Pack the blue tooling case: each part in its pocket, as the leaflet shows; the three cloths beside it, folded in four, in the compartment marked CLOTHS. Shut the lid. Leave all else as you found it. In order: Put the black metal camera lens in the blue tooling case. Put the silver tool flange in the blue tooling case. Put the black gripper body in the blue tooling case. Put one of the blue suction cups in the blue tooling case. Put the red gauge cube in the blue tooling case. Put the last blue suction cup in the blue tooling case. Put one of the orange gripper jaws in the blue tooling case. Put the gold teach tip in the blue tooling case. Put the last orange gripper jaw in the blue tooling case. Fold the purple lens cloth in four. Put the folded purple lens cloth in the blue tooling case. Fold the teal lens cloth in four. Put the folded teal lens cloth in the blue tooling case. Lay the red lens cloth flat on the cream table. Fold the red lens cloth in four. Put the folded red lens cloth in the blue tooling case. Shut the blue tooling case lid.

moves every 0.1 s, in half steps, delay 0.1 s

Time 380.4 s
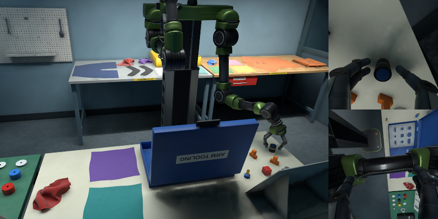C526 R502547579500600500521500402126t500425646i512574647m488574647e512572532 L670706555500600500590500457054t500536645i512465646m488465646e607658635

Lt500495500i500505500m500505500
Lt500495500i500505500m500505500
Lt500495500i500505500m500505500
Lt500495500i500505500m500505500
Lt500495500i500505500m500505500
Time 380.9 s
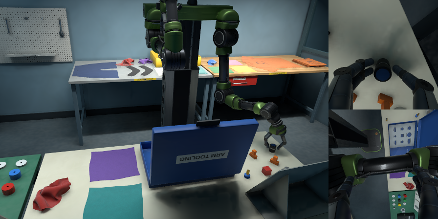C526 R502547579500600500521500402126t500425646i512574647m488574647e512572532 L670706555500600500590500457039t500528645i512472647m488472647e607658635

Lt500495500i500505500m500505500
Lt500495500i500505500m500505500
Lt500501500i500505500m500501500
Lt500501500i500505500
Li500505500
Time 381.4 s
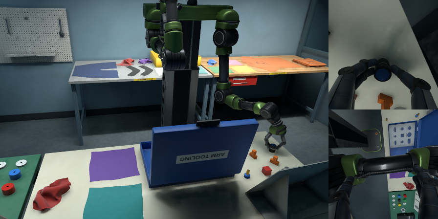C526 R502547579500600500521500402126t500425646i512574647m488574647e512572532 L670706555500600500590500457030t500525646i512480647m488476647e607658635

Li500505500
Li500505500
Lt500496499i500502499m500503499
Lt500490497i500505498m500507498
Lt500489497i500506498m500508498
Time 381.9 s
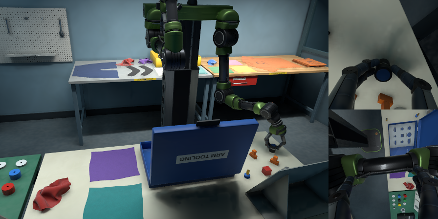C526 R502547579500600500521500402126t500425646i512574647m488574647e512572532 L670706555500600500590500457027t500524645i512484646m488477646e607658635

Lt500488496i500508497m500509497
Lt500487496i500510496m500512497
Lt500487495i500510496m500513496
hold
Lt500487496
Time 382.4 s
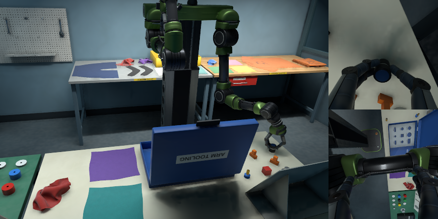C526 R502547579500600500521500402126t500425646i512574647m488574647e512572532 L670706555500600500590500457024t500522644i512485646m488477646e607658635

hold
L499492503
L499480503
L499462503
L498438501
L495420498
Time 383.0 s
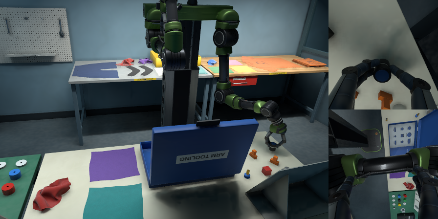C526 R502547579500600500521500402126t500425646i512574647m488574647e512571532 L670702555500600500590500457024t500522644i512485646m488477646e607658635

L484406494t500485495i500511496m500515495
L464410483t500483494i500513495m500517495
L440422470t500481493i500514495m500518494
L418444458
L400468448
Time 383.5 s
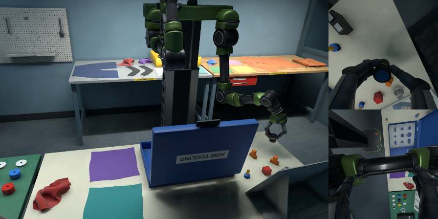C526 R502547579500600500521500402126t500425646i512574647m488574647e512572532 L664685552500600500590500457023t500522644i512486646m488477646e608657631

L390486444
L384496442
L384498442
L384498442
L384498442
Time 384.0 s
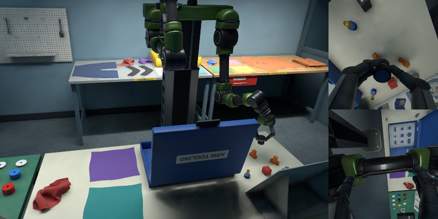C526 R502548579500600500521500402126t500425646i512574647m488574647e512571532 L641682539501600500590500457023t500521644i512486646m488477646e604656626

L384498442
L384498440
L384498442
L384498442
L384498442
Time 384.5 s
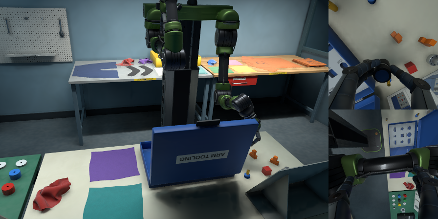C526 R501548579500600500521500402126t500425646i512574647m488574647e512571532 L616683526501600500590500457023t500521644i512486646m488477646e600654617

L385504444
L385510448
L390518455
L401524465
L421524476
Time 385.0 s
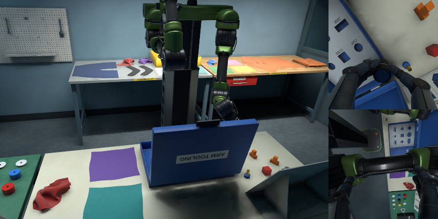C526 R501548579500600500521500402126t500425646i512574647m488574647e512571532 L592685515501600501590500457023t500521644i512486646m488477646e592649606

L443520486
L466514493
L483506497
hold
hold
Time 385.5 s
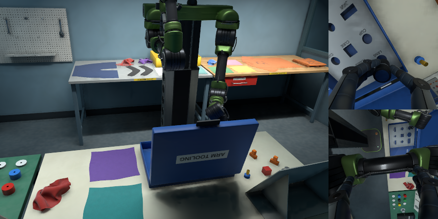C526 R501548579500600500521500402126t500425646i512574647m488574647e512571532 L582689512500600500590500457023t500521644i512486646m488477646e587647602

Lt500482493m500519493
hold
L501500502
L498508501
L496520500
L493538499
L493552499
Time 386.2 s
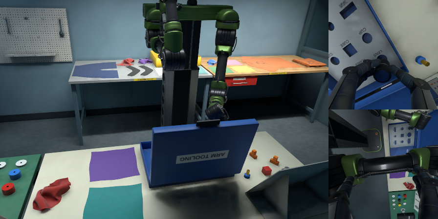C526 R501548579500600500521500402126t500425646i512574647m488574647e512571532 L582690512500600500590500457023t500522644i512486646m488477646e587647602

L495552498
L496540502
L498522501
hold
L501502502
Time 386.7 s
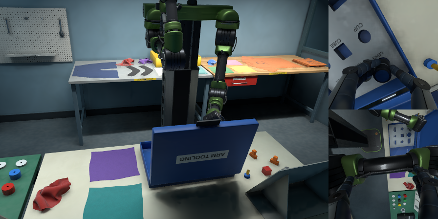C526 R501548579500600500521500402126t500425646i512574647m488574647e512571532 L580700511500600500590500457023t500522644i512486646m488477646e587647602

hold
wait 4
L503498503
hold
hold
hold
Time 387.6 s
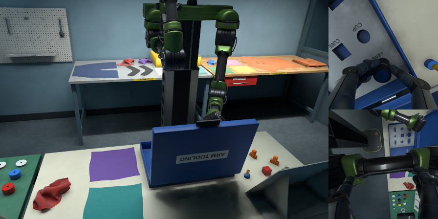C526 R501548579500600500521500402126t500425646i512574647m488574647e512571532 L581700511500600500590500457023t500522644i512486646m488477646e587647602

L499504503
L499508503
L499514503
L501516502
L501516502
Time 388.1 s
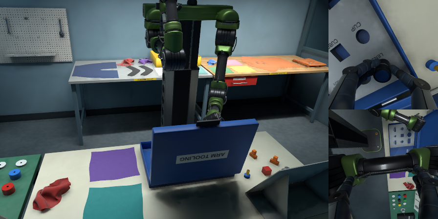C526 R501548579500600500521500402126t500425646i512574647m488574647e512571532 L581702511500600500590500457023t500522644i512486646m488477646e587647602

L501514502
hold
hold
L502500504
hold
hold
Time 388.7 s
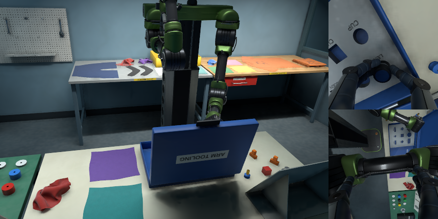C526 R501548579500600500521500402126t500425646i512574647m488574647e512571532 L581704511500600500590500457023t500522644i512486646m488477646e587647602

L501498502
Lt500491497i500507497m500510497
Lt500500501i500501500m500501500
Lt500501500i500498500m500499500
Lt500502500i500497500m500497500
